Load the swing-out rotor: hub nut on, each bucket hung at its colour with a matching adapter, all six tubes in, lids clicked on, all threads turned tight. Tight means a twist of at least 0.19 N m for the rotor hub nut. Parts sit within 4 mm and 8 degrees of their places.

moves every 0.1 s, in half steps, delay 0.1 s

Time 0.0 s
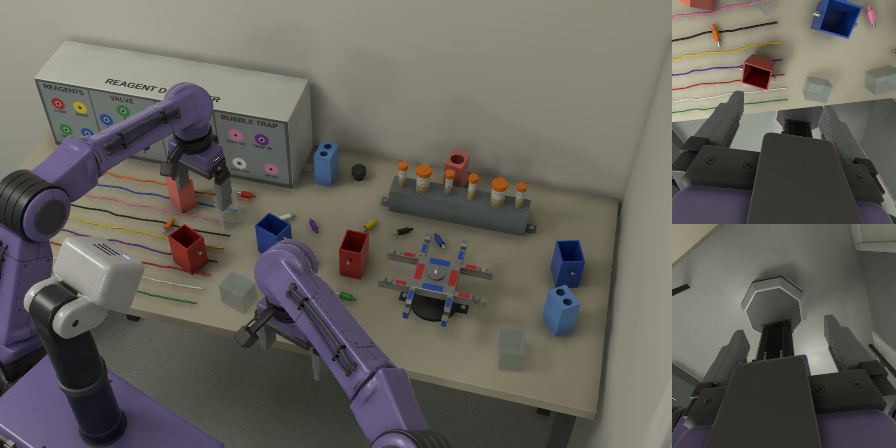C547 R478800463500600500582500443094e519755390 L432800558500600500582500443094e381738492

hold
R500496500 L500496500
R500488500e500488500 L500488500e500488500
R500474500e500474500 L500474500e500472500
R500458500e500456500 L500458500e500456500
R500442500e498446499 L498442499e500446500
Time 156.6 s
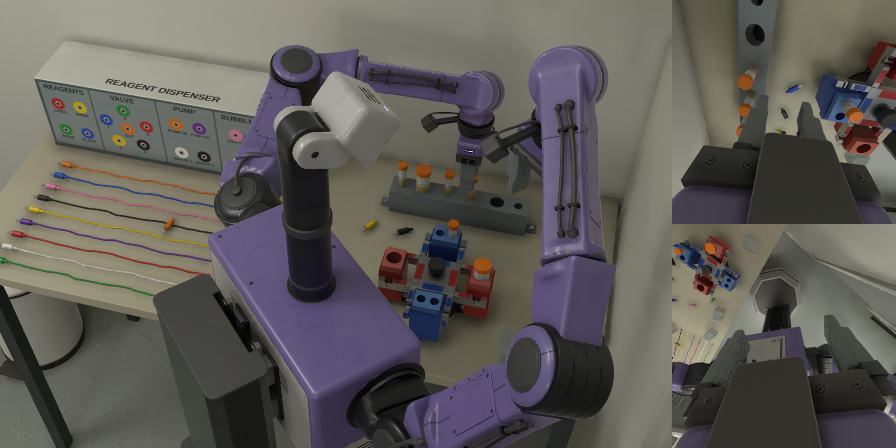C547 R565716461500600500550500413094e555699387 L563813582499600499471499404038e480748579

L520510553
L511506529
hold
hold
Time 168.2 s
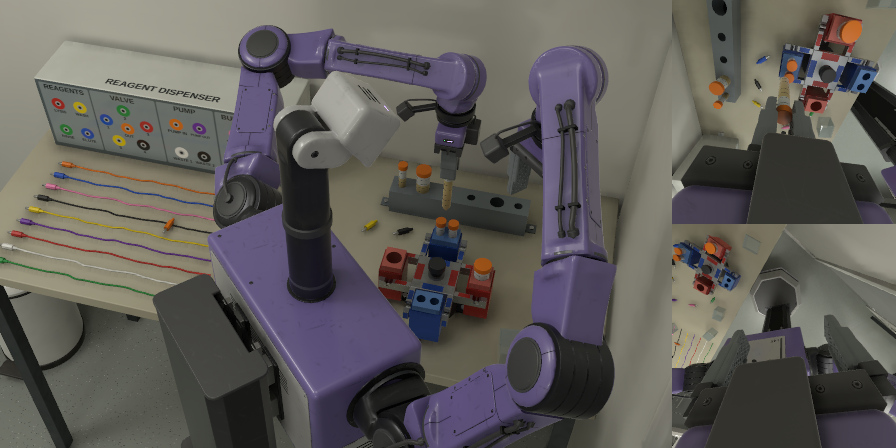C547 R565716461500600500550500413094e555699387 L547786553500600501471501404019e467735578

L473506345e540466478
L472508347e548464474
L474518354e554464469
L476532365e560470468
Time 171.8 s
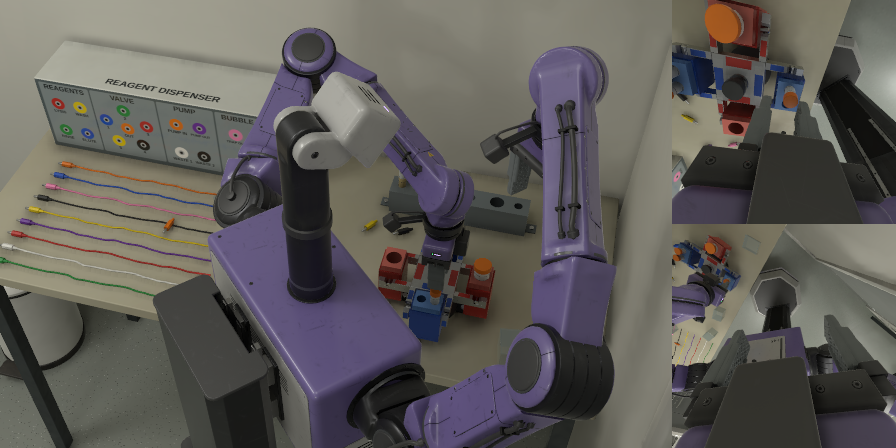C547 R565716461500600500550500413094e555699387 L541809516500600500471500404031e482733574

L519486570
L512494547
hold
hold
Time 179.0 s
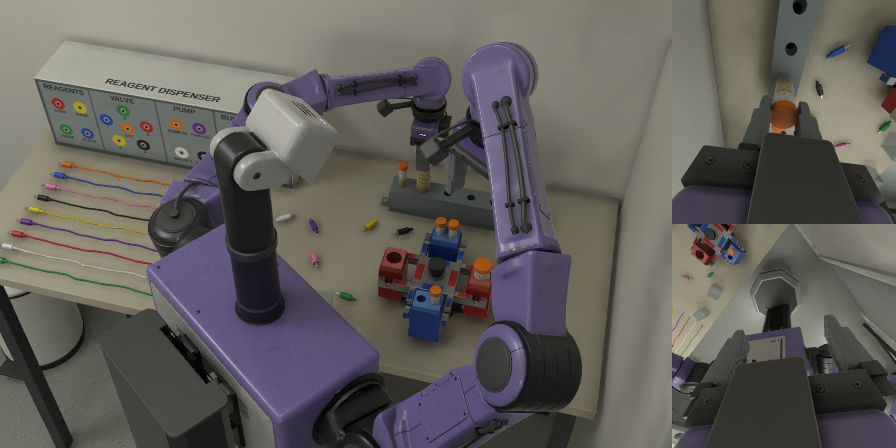C547 R546716464500600500562500422094e547699389 L541816598500600501471500404032e466753562

L467424396
L460448373
L453466358e423464511
L451474351497500500500e431470507
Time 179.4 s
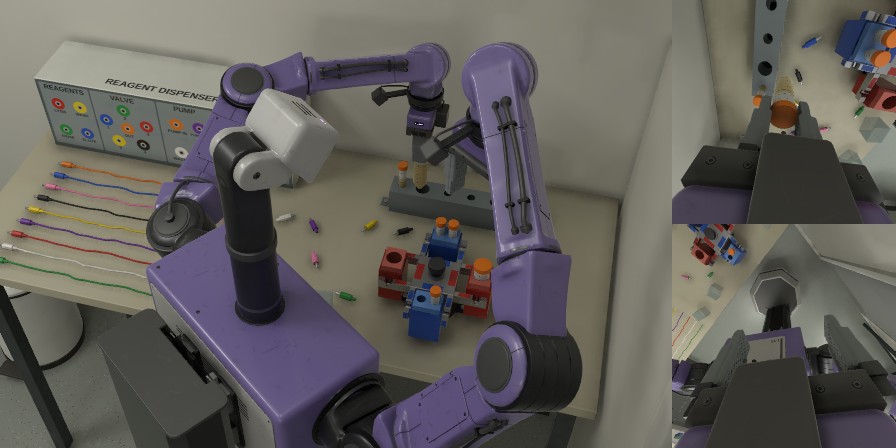C547 R545716463500600500562500422094e547699389 L536802583500600501471501404032e453742564

L451476348e442474503
L451476348e451470498
L451478348e464470495
L453480352e473470492
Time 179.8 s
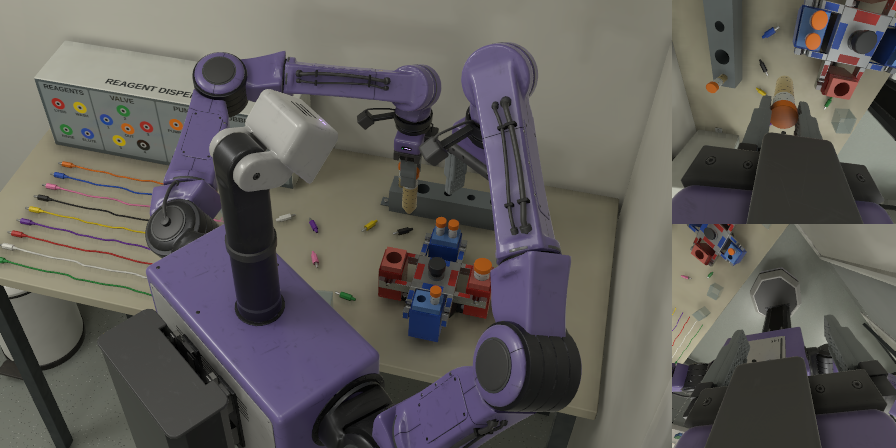C547 R546716463500600500562500422094e547699389 L530798563501600501471501404032e446739564

L460496373e485478493
L469512400e492488497
L479518438
hold
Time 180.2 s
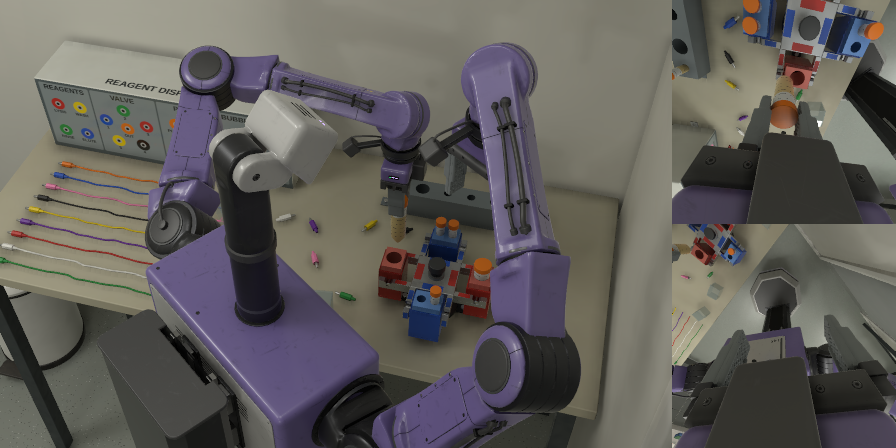C547 R545716463500600500562500422094e547699389 L523796543500600501471501404032e442735563

hold
hold
L500500497
L500500497
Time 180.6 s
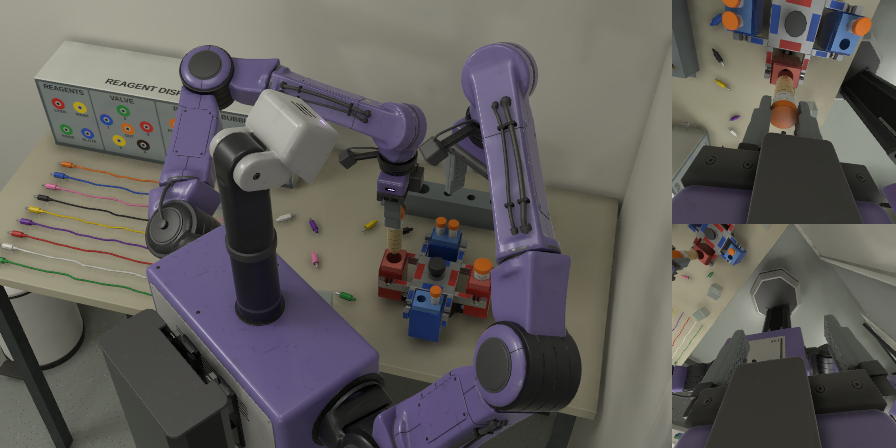C547 R546716464500600500562500422094e547699389 L522798539500600500471500404032e442735564

L500502497
L501514498
L501528498
L501540498
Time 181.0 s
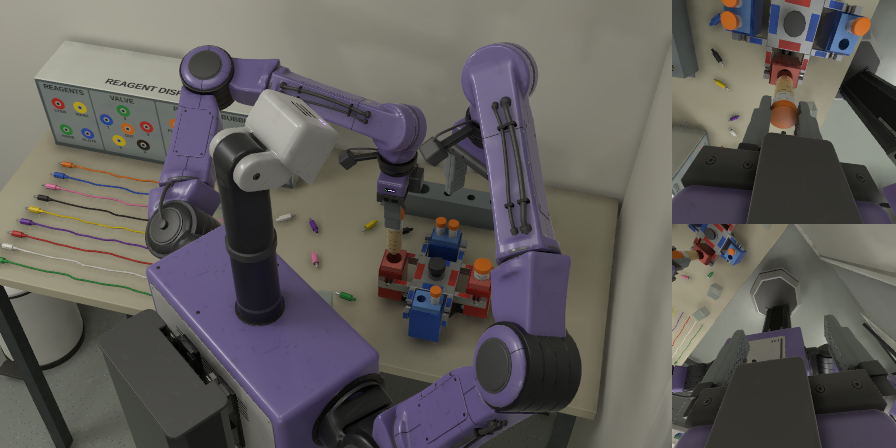C547 R545716463500600500562500422094e547699389 L522799539500600500471500404032e443736564

L500548500
L500560500
L500572500e510534510
L500580500e513538510
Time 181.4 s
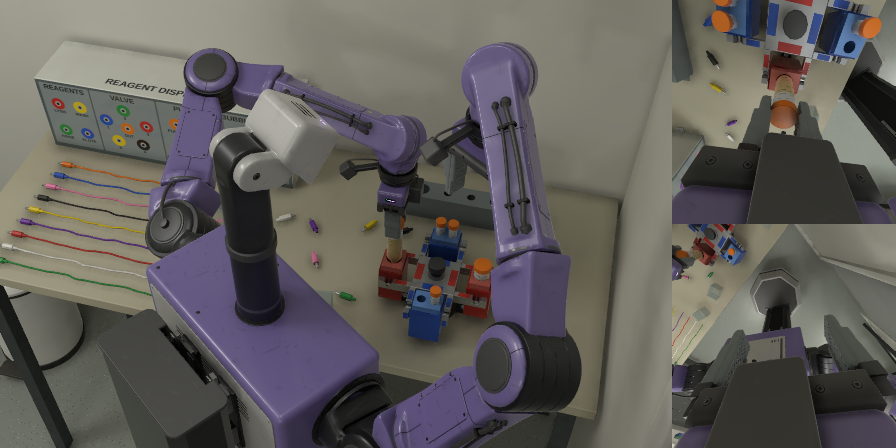C547 R546716463500600500562500422094e547699389 L522806538500600500471500404032e443737564

L498582499e513538510
L498572499e512532507
L500556497e512524504
L500536497e509516502
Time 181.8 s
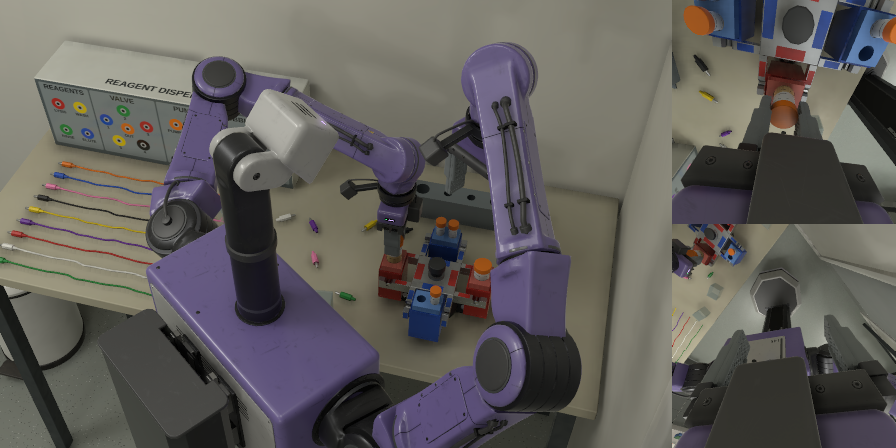C547 R546716464500600500562500422094e547699389 L522819538500600500471500404032e446744566

L500518500500500500512
L500508500
hold
hold
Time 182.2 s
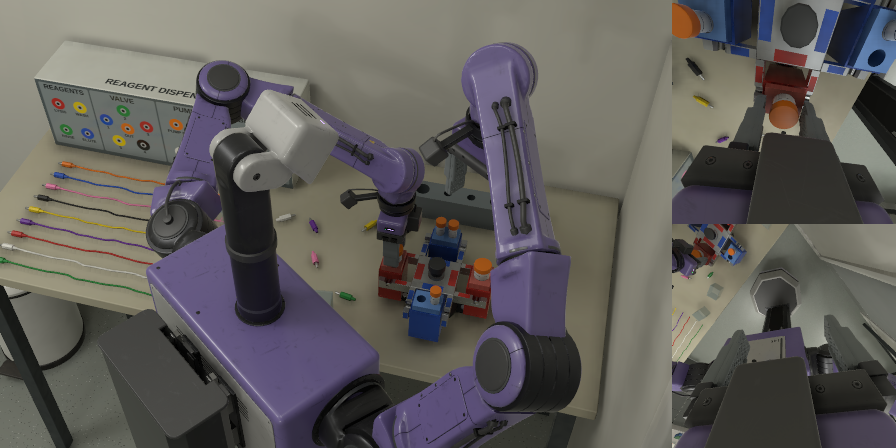C547 R546716463500600500562500422094e547699389 L522822538500600500471500404044e446745566

hold
hold
L500468500
L501440506
L504420531
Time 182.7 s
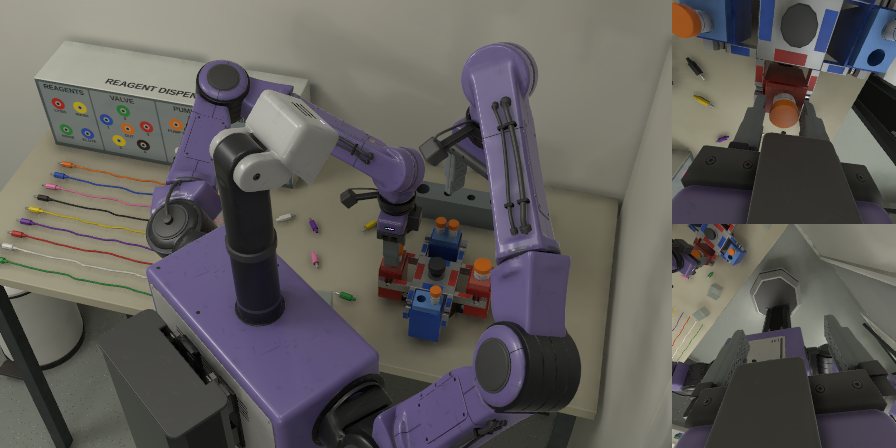C547 R546716464500600500562500422094e547699389 L522819538500600500471500404044e446743566

L507422563500500500495e476482499
L511448600e478500503
L515478628e485516506
L517502647e495524506
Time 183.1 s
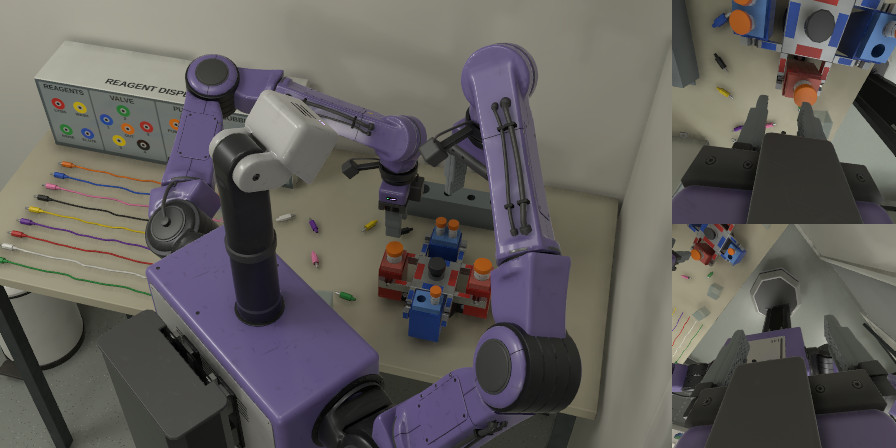C547 R545716463500600500562500422094e547699389 L524810548500600500471500404039e443741566

L517512655e505526506
L517516657e516526505
L518516656e528528504
L518518656
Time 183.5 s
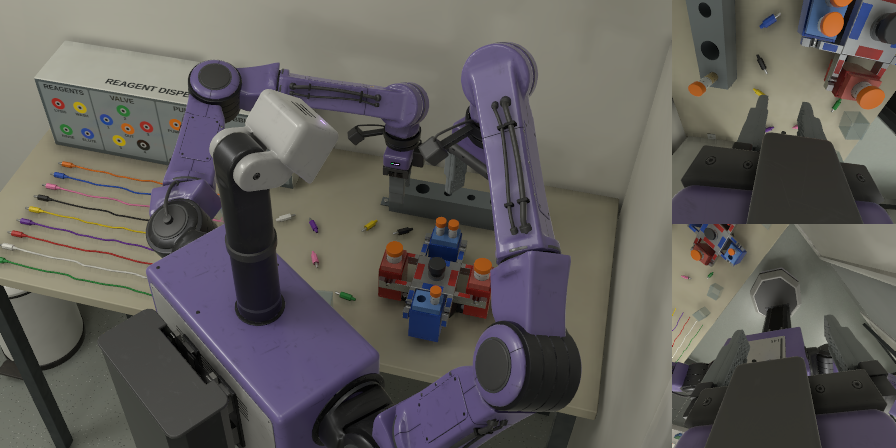C547 R545716464500600500562500422094e547699389 L527811571500600499471499404039e443745567

L518518653
L516516636
L513514611
L509508573
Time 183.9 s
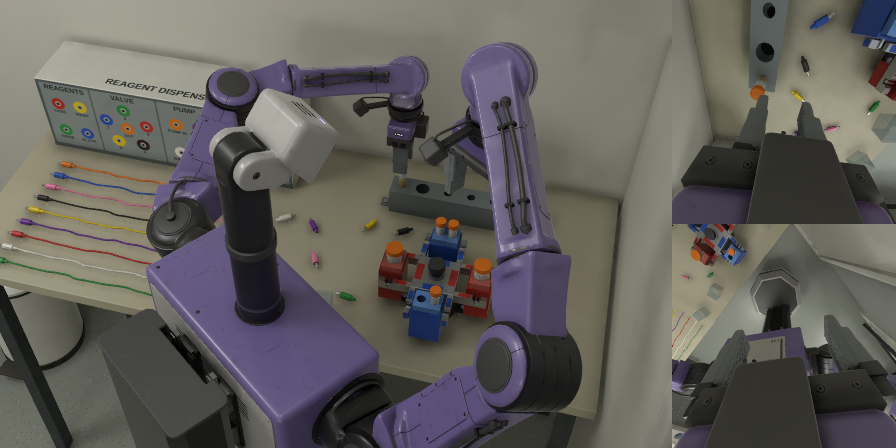C547 R546716464500600500562500422094e547699388 L530814596500600499471499404039e452750566

hold
hold
hold
hold
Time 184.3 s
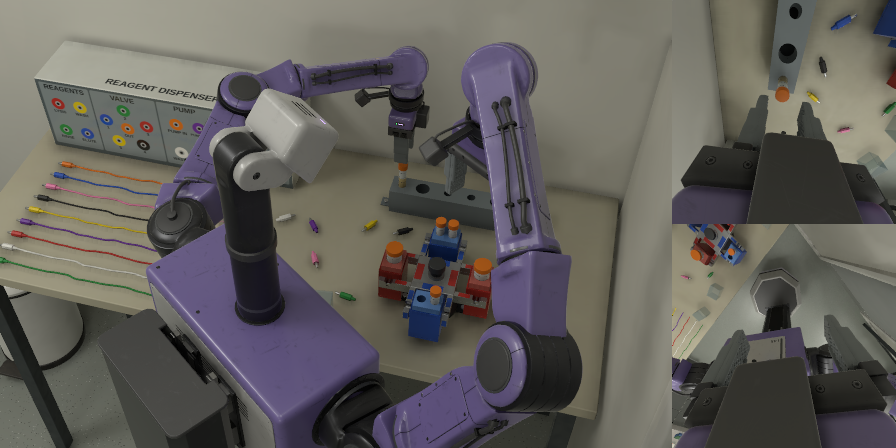C547 R545716463500600500562500422094e547699389 L530814601500600500471500404039e455751565

hold
L499526502
L499552502
L499572502e503534502
L500572500
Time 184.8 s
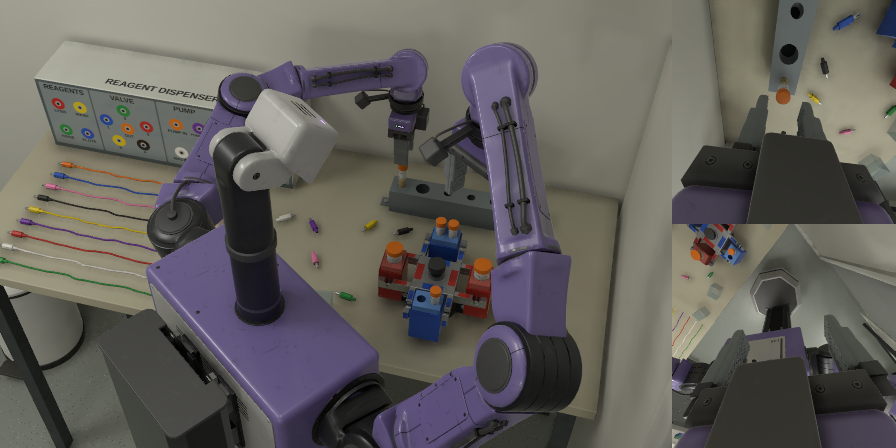C547 R545716463500600500562500422094e547699389 L530817601500600500471500404039e455752566

L500554500
hold
hold
hold
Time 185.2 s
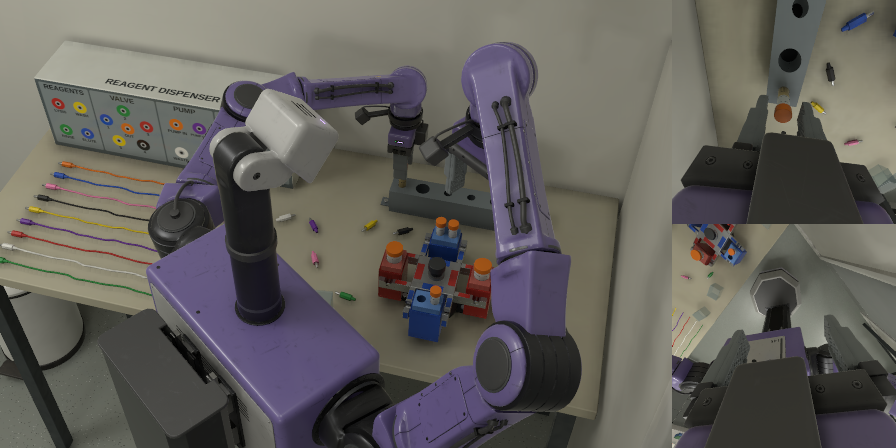C547 R546716464500600500562500422094e547699389 L530827601500600500471500404039e456756566

hold
L500500500500500500476
hold
hold
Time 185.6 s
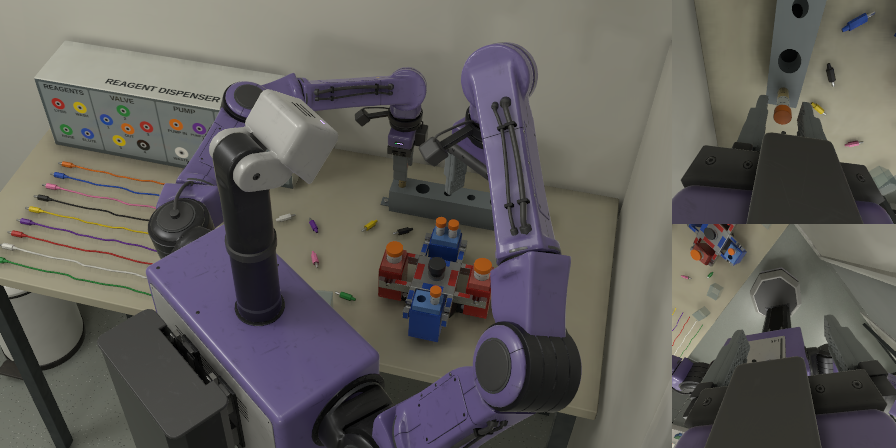C547 R545716463500600500562500422094e547699389 L530827601500600500471500404027e456756566

L500500500500500500492
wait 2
L500470500
L500436500
L500398500
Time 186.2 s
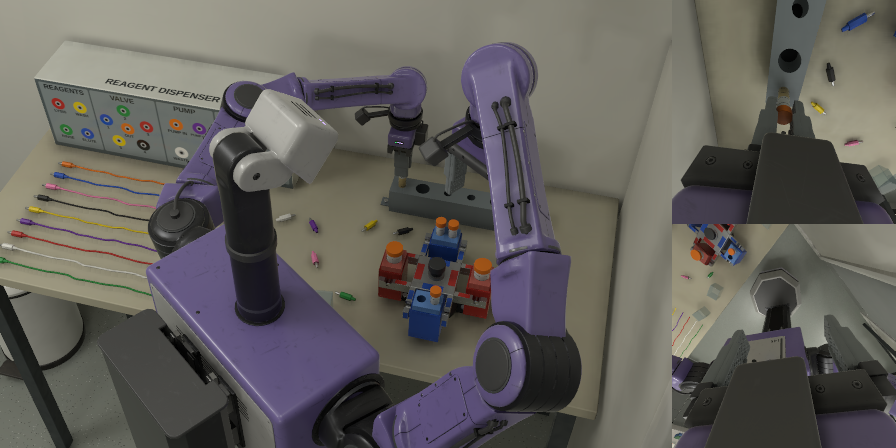C547 R546716464500600500562500422094e547699389 L530826601500600500471500404019e456756566

L498374499e494452495
L498360499e496450492
L501358493e499448489
L501370466e490446490
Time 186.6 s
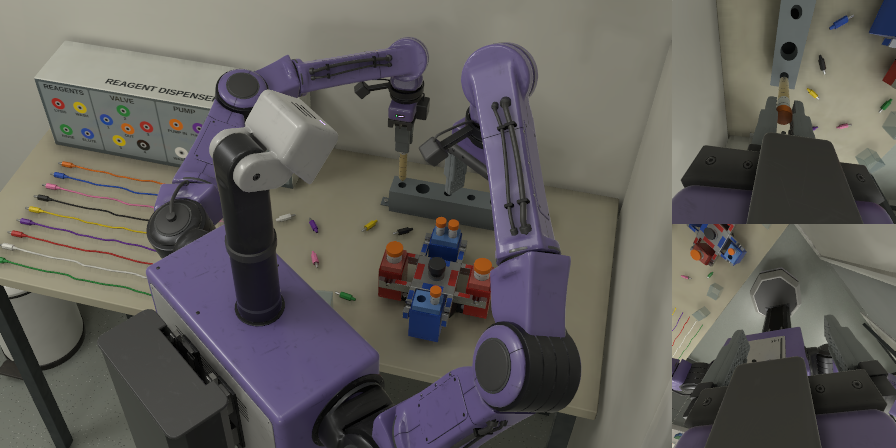C547 R545716463500600500562500422094e547699389 L530807601500600500471500404019e454749565

L503392431e481450493
L504426394
L504454367
L505474350
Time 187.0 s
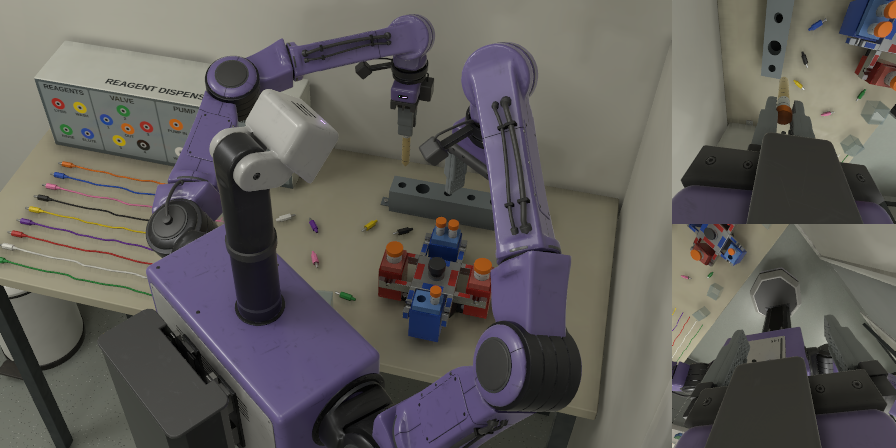C547 R546716463500600500562500422094e547699389 L531791591500600501471501404019e452741564

L506484342
L505488340e490468490
L506490338e500470487
L506490338e509470485
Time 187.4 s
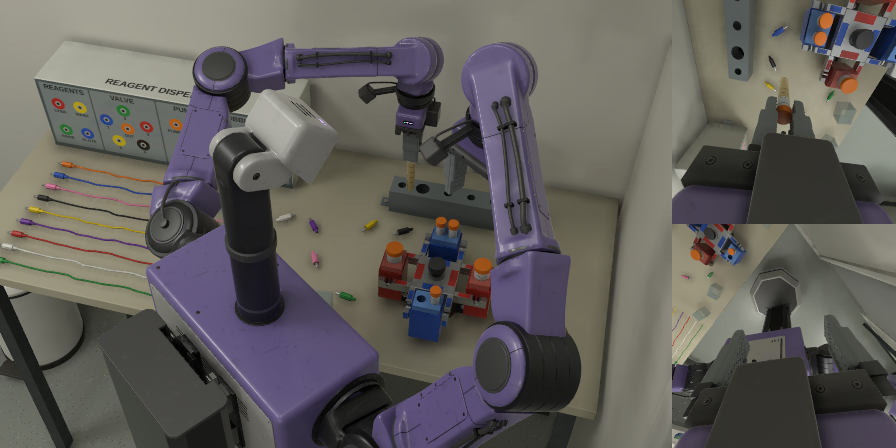C547 R545716463500600500562500422094e547699389 L532787567500600501471501404019e448735563

L506490338e517466481
L506488338e526464477
L506488338e535462471
L506488338e541460466
